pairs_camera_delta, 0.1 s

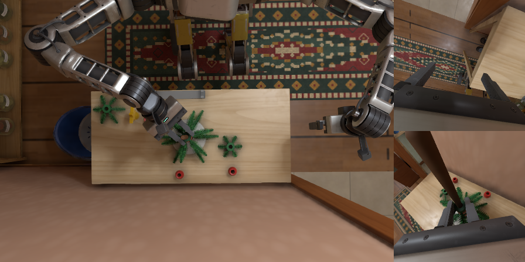R -33 16 877, 55 53 64, -70 72 1, 26. L 402 -19 904, 3 1 100, -100 7 2, 110. Camera 1836, -3 -1 -100

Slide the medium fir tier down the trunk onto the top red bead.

R: position x=+0 y=+0 z=+2 rotation rx=+0.5 ry=+0.0 rz=+0.0 grip=+14 | L: position x=+0 y=+0 z=+0
